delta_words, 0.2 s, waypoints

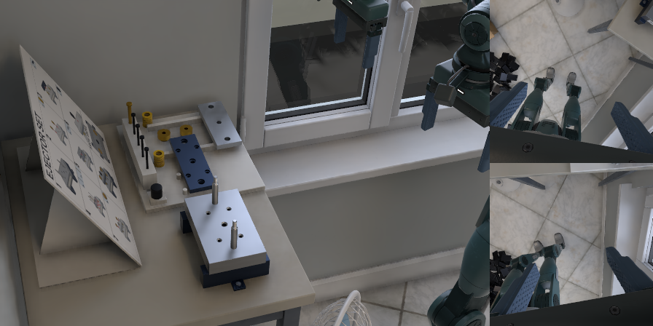R 241 838 1325, 0 100 0, -47 0 88, 88. L 357 783 980, 0 100 0, -58 0 82, 110. Base. Camera 1171, 3 65 76, 100 -4 0

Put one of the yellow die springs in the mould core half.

R left 7 down 13 away 16 cw 7 close 40 L right 3 away 3
